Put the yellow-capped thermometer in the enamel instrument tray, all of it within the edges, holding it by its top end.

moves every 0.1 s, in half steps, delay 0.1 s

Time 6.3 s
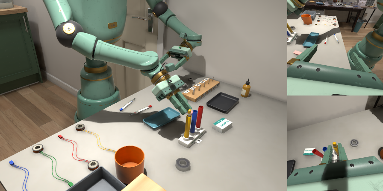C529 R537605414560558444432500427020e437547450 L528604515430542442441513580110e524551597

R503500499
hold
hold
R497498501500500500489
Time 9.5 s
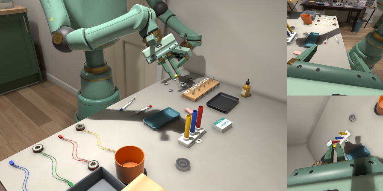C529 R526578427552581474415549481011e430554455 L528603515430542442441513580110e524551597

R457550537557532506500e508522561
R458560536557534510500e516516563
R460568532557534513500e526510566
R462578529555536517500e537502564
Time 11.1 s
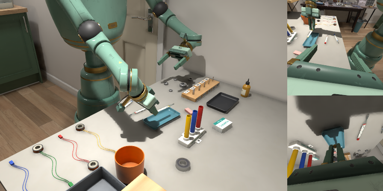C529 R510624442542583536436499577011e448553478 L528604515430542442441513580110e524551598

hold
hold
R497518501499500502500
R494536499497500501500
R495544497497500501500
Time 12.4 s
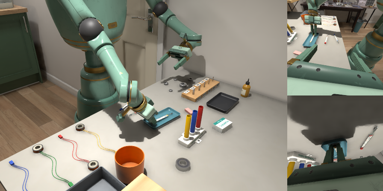C529 R509636442542584535436500577011e450550471 L528603515430542442441513580110e524551597

hold
R499500502499500502511
hold
hold
hold
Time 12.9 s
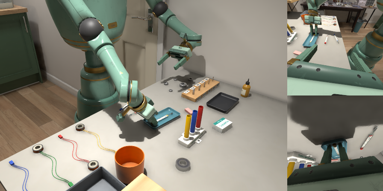C529 R509636442541584535436500577022e450550472 L528603515430542442441513580110e524551597

R500490500
R500470500
R500466500
R500480500e490510513
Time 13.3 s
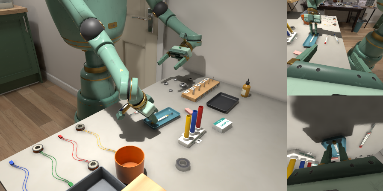C529 R509632442541584535436500577022e451550474 L528603515430542442441513580110e524551597

Re482512499
R493486496501500498523
R484448488e478516517
R476416481500500500540e464524518
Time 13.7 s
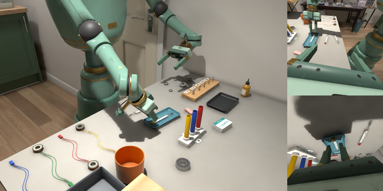C529 R509629442542584535436500577042e449552476 L528604514430542442441513580110e524551598

R469406477500500500525e461524507
R468418476e470516496
R474442477e486506492
R480464483e497500493
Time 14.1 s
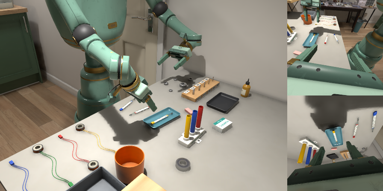C529 R502611437542584534436500577070e442557479 L528603515430542442441513580110e524551598

R491484492e502498497
R497494498e501498498
Re501500498
hold
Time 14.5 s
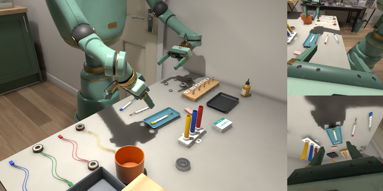C529 R501608435542584535436500577070e441557478 L528603515430542442441513580110e524551597

hold
hold
hold
hold
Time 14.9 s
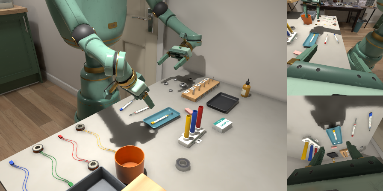C529 R501608435542584535436500577070e441557478 L528603515430542442441513580110e524551598

hold
hold
hold
hold
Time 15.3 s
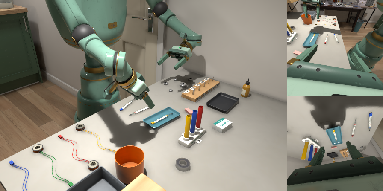C529 R501608435542584535436500577070e441557478 L528603515430542442441513580110e524551598

done
